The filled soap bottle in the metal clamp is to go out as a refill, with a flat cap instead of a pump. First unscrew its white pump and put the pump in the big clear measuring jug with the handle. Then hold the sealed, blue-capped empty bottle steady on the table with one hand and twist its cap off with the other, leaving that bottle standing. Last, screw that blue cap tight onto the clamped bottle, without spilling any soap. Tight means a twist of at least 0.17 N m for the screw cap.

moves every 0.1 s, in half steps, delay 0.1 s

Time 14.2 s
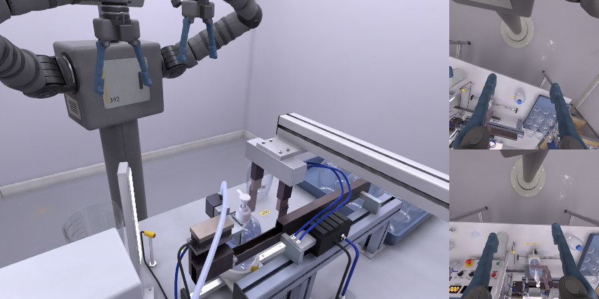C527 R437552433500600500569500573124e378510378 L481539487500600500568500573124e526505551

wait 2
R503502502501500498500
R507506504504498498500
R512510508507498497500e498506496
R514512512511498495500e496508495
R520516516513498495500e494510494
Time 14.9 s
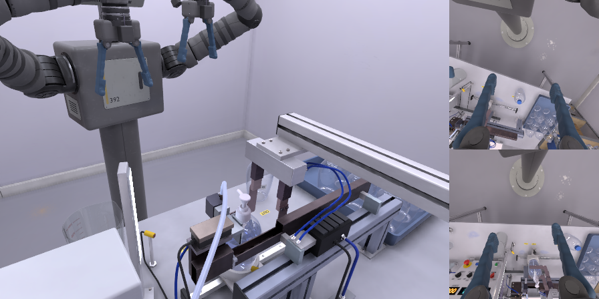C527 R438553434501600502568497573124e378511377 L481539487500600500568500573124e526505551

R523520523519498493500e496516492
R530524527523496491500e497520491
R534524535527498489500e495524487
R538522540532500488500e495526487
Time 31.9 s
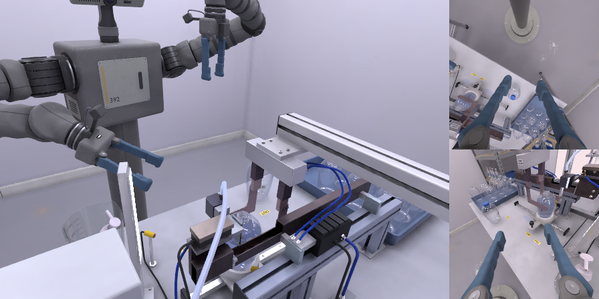C527 R468593396590544500500500400117e331551373 L498553474499600501548500588058e530513546

R600540587501484491500 L591576426499462497500
R600540587500484490500 L591576426499462497500
R599542589500484490500 L590576428498464499500
R598542588501484491500 L589580430497468498500
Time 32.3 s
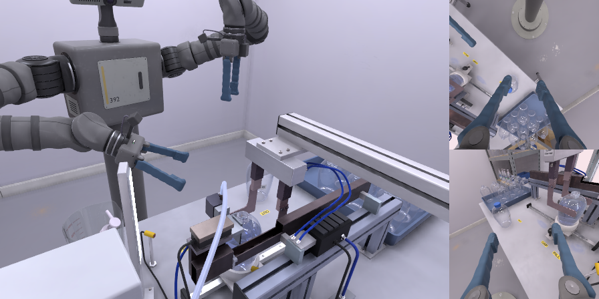C527 R485599410591540508509500400124e352559367 L512565462499600501529499596058e533519540

R599544586501484491500 L586584430497474498500
R597546585501484491500 L584590433497482498500
R597546585501486491500 L580592436498488499500
R597546582501486491500 L576594438
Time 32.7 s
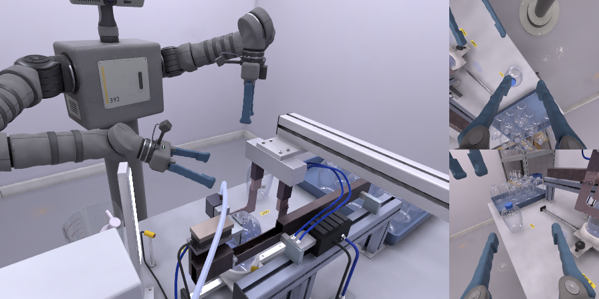C527 R501606424592535517518500402124e372570368 L526580451499600501517499599058e535527532

R587540575501488491500 L566586445
R572534561500488493500 L555572455
R549524542501492496500 L538552468
R526514522
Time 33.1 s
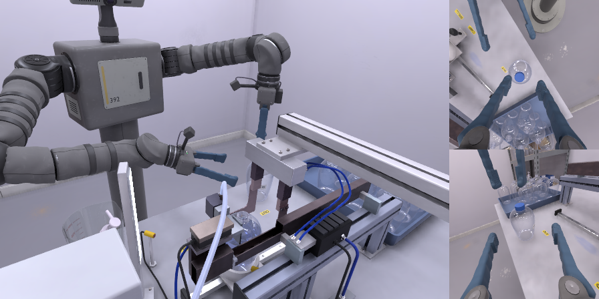C527 R514612435592532523525500403124e386578373 L536592443499600501515499599058e535533526

hold
hold
hold
hold
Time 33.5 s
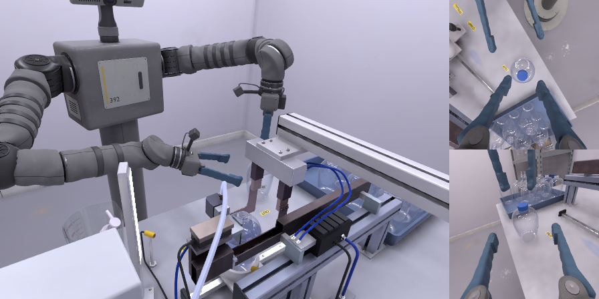C527 R515613437592531524525500403124e388579373 L537594442500600500516500599058e535534525

L500500500
hold
R501500498
hold
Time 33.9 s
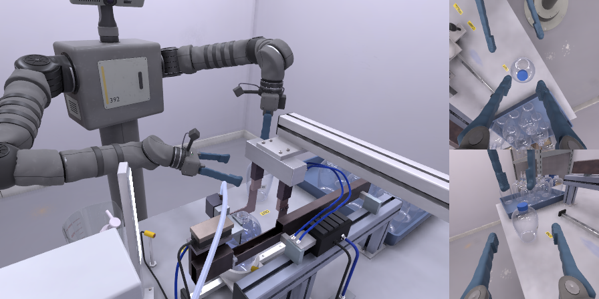C527 R515613436592531524525500403124e388579373 L537594442500600500516500599058e535534525

R501500498
hold
hold
R521512505 L501506498500508500500
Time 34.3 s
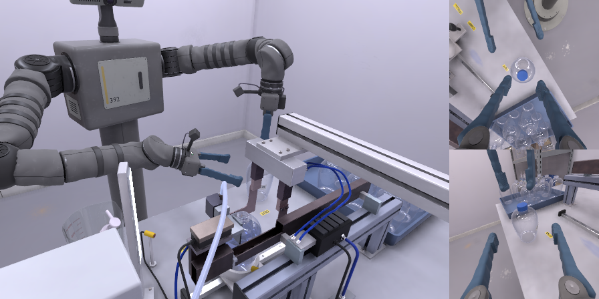C527 R515613436592531524525500403124e388579373 L537594442500600500516500599058e535534525

R545524509 L501512498500518500500e503512499
R575540517 L499520497500530500500
R591548523 L499526497500538500500
R591546523 L498528496500542500500
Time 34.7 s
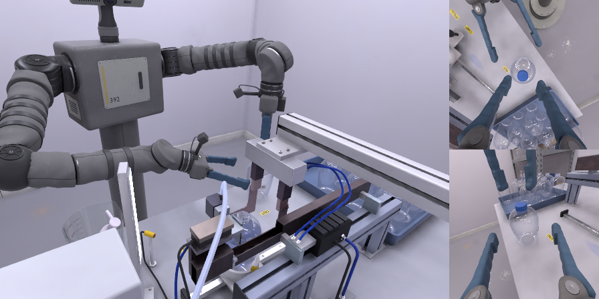C527 R525618438592531524525500403124e396583377 L537596442500600500529500596058e535536525

R583538520 L498530496500542500500
R571530517 L498524496500536500500
R559522516 L499518497500530500500
R538514511 L501512498
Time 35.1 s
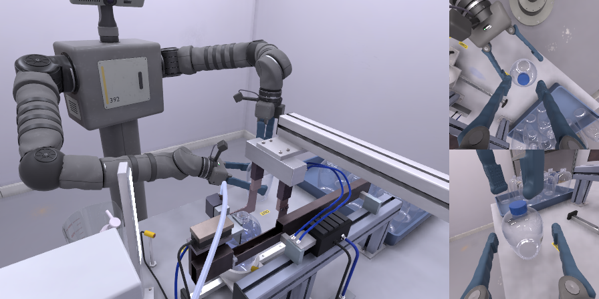C527 R538624441592531524525500403124e407586384 L536600441500600501549500587058e535537524

hold
L500502500
R501500498500500500460
hold
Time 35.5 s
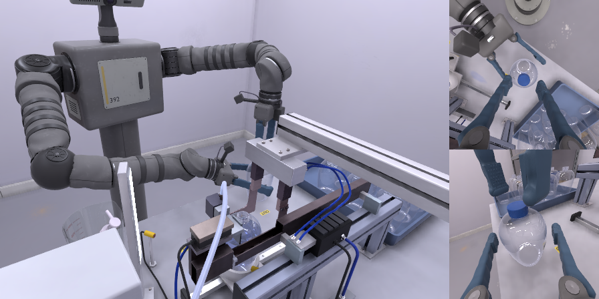C527 R540625442592531524525500403124e409587385 L537601441500600500552500585058e536537524

hold
R500500500
hold
hold
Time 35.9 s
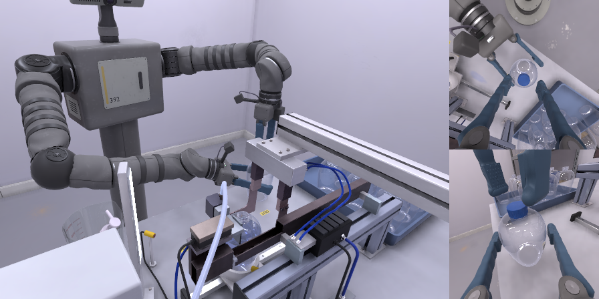C527 R540625442592531524526500403090e409587385 L537601441500600500552500586058e536537524

hold
hold
R500500500500500500492
R500502500
